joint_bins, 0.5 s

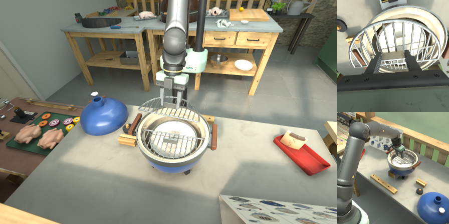R joints -19 36 -10 87 1 43 18, 659 113 255, 25 -3 -97, 12 99 0, 54. Torso joints 582. Base. Camera 1109 236 644, -70 -21 -68, -25 97 -4

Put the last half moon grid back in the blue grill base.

130 147 136 120 128 117 114 101 128 128 128 128
